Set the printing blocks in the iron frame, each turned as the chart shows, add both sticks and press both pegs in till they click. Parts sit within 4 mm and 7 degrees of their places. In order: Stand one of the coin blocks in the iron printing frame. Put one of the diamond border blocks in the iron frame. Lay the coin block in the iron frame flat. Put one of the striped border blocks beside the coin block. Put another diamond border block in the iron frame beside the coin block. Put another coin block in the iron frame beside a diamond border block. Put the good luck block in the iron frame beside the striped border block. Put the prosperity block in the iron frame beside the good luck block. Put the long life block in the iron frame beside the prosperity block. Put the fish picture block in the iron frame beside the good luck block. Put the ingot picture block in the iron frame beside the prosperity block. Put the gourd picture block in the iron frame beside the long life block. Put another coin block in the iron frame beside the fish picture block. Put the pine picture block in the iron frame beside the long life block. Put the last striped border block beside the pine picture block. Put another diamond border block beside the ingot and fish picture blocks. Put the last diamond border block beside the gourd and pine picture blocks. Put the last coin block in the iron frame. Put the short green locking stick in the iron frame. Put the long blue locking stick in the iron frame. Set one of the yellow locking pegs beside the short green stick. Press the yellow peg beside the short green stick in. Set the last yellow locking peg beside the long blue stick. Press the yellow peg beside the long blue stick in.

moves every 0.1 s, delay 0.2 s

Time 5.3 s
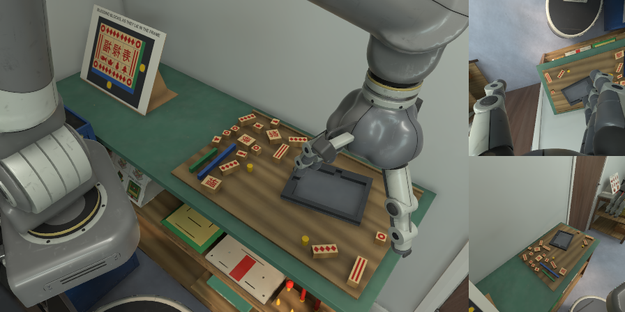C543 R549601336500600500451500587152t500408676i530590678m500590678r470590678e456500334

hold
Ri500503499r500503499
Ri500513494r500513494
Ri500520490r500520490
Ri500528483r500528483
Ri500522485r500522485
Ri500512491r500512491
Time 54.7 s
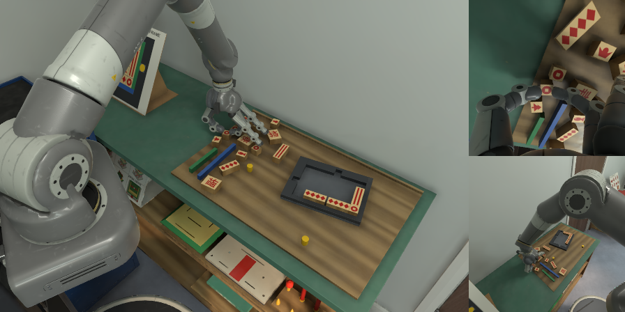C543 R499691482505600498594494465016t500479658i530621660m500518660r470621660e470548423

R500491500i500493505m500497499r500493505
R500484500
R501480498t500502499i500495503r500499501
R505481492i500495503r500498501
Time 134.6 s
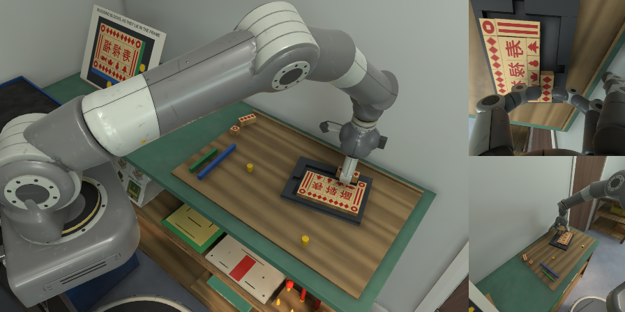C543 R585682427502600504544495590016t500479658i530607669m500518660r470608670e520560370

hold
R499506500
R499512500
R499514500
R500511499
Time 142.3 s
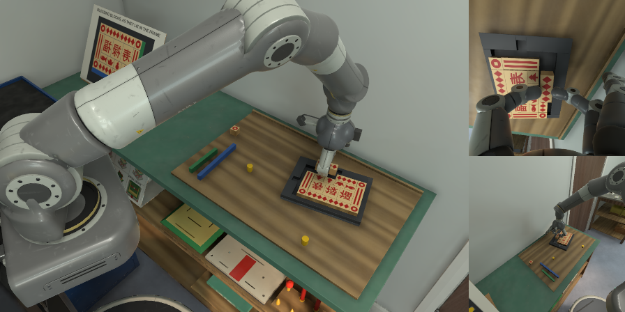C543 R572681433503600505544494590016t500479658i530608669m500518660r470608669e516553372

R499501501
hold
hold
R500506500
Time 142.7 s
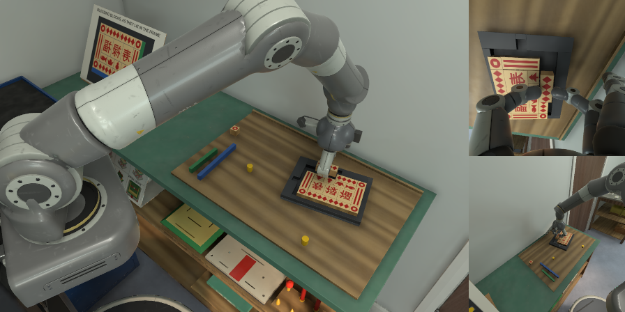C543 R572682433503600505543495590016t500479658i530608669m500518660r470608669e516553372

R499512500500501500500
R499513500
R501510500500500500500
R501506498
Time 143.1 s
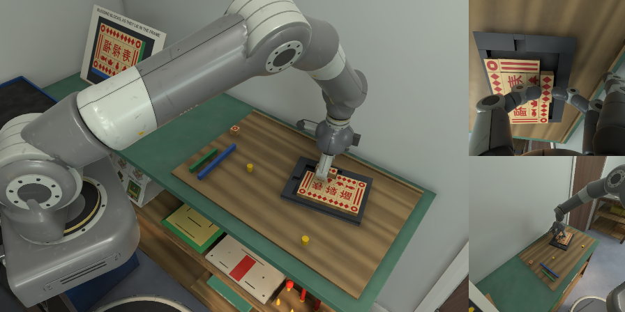C543 R571686433502600505544495590016t500479658i530608669m500518660r470608669e517555373

R501503496t500502499m500498499
Rt500501500m500499500
Rt500499500m500501500
R500499500t500497500m500502500
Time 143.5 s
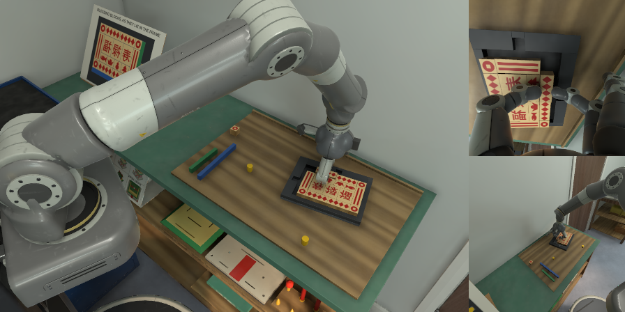C543 R572688432502600505544495590016t500479658i530608669m500518660r470608669e518557373

Rm500503500
Ri500506496m500503500r500506496
Ri500511492r500510493
R500499500i500512491r500511493
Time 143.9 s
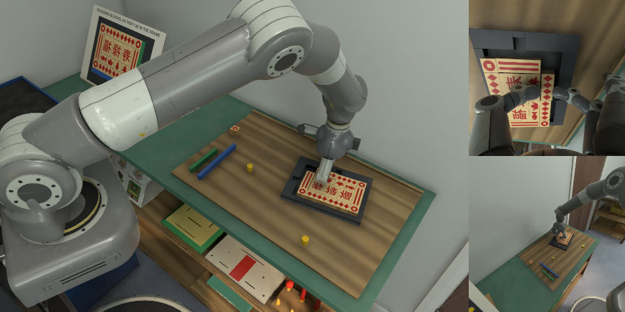C543 R572688432502600505544495590021t500476658i530609669m500521660r470609668e518556373

R500494500i500510493r500509494
R499490501i500506495r500507495
R492491506i500504497
R483494514500501500500r500502498
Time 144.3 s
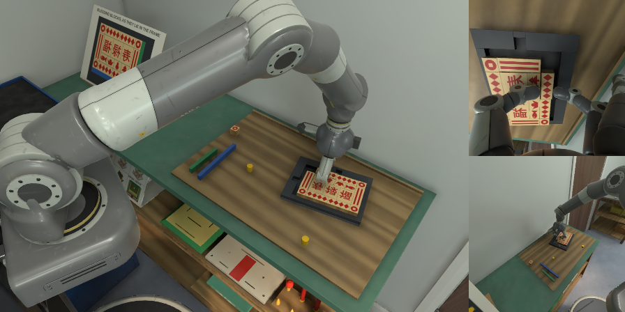C543 R572685432502600505544495590022t500476658i530623658m500521660r470622659e517555373

R470494526500502500500i500504496r500502498
R459493536500503500500i500503497
R453494541500503500500r500503497e483488525
R451496541500503500500i500504497e483491526
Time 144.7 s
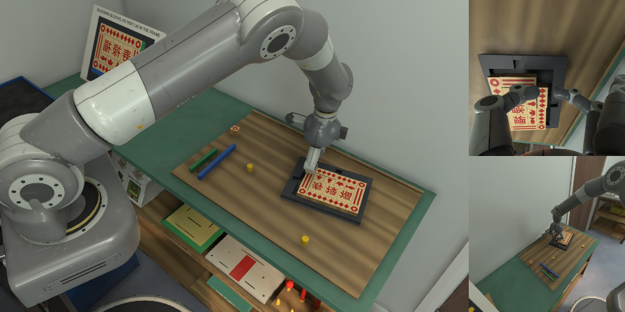C543 R559682443503600505547494588023t500476658i530622659m500521660r470622659e512549379

R451497541500503500500
R450499542500503501500i500502498
R451501543500503501500r500504496
R452502542500503500500
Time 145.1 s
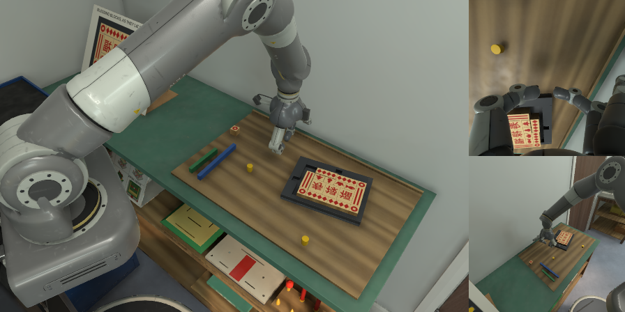C543 R537681461503600505551495586023t500476658i530625656m500521660r470622659e503546392

R453504540500503500500
R454505538500503500500
R462506532500502500500
R470505525501501500500
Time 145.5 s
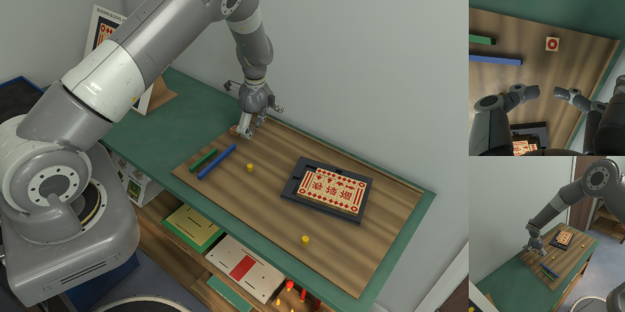C543 R516683479503600504555495583023t500476658i530625657m500521660r470622659e493548406

R480503517501501500500
R488503510
R495503505
R500503501
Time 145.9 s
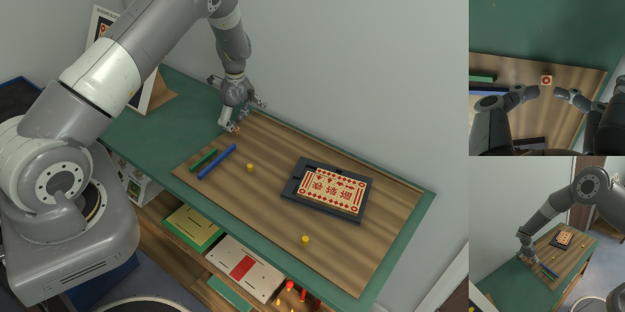C543 R506685487503600504557495582023t500476658i530625657m500521660r470622659e487550413

hold
R500501499
hold
hold
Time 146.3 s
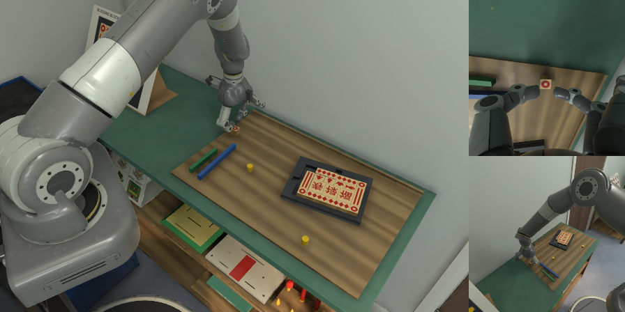C543 R505686488503600504557495582023t500476658i530625657m500521660r470622659e487551413

R500506500
R500512500500501500500
R500512500e504509502
R500508500t500504500m500496500r500503498
R500505499t500505500m500495500
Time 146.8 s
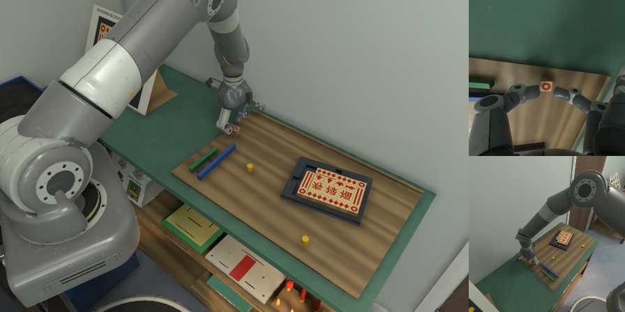C543 R505689488503600504557495582023t500476658i530625657m500521660r470622659e488553414

R500503500t500505500m500495500
Rt500504500m500496500
Rt500500499i500499501m500497499r500499500
Rt500501499i500494505m500496498r500494505
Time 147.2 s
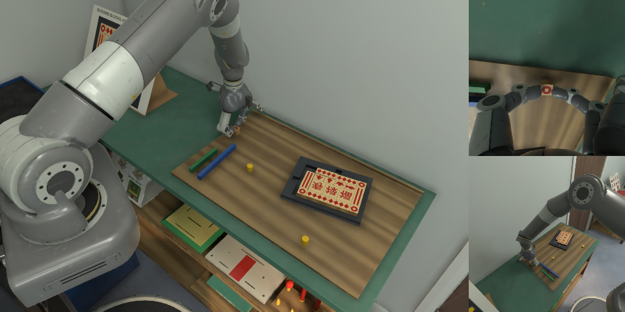C543 R505691488503600504557495582016t500479658i530625657m500518661r470624657e488554414

Rt500501498i500493506r500493506
R500500500i500493506
R500496500i500492506r500493505
R500491500r500492506
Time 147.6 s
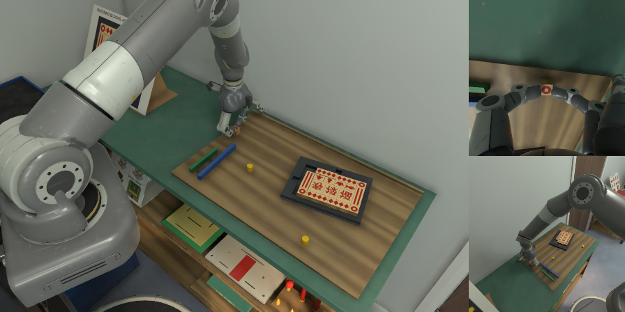C543 R506691488503600504557495582016t500478658i530619662m500518660r470618662e488554414

R500484500i500495503r500492505
R501480498i500495503r500494504
R506481494500499500500
R514484487
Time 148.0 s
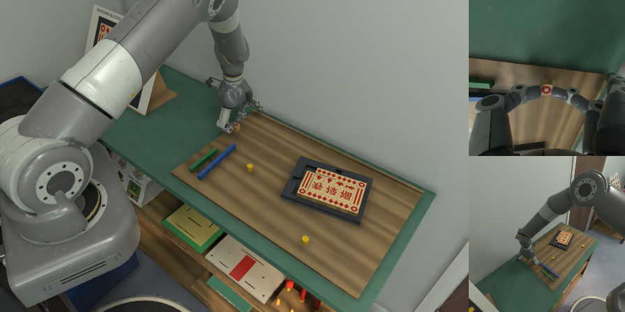C543 R506685488503600505557494582016t500478658i530611667m500518660r470609668e488550412

R526490477500498500500
R536495468499497501500i500498501
R541497463499497501500
R542498462500497500500
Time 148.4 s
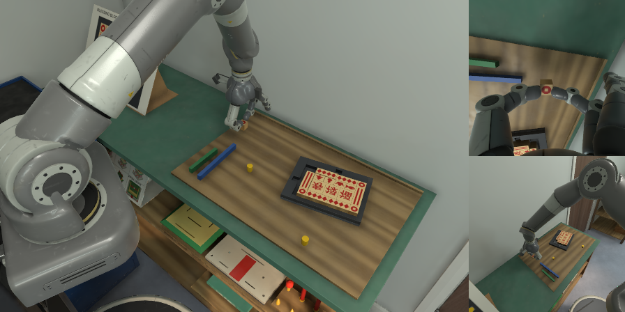C543 R516680478503600504555495584016t500478658i530609669m500518660r470608669e493546404

R542499462500497500500
R542500462500497500500
R542501462500497500500e521503471
R542501462499497500500
